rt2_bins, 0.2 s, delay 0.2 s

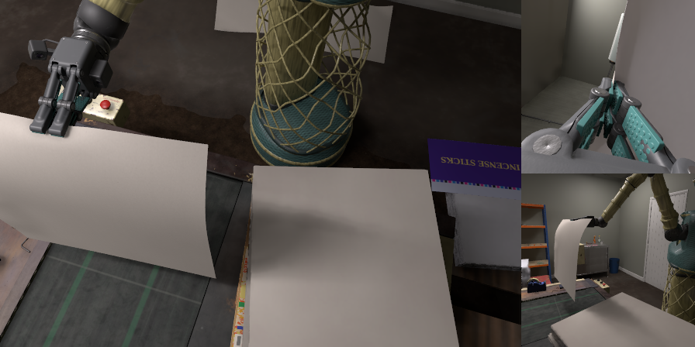R 473 -914 674, 78 -63 -1, -1 0 -100, 2. Camera 903 -795 1196, -36 22 -91, 48 88 2

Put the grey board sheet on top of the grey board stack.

0 159 149 131 129 129 131 255
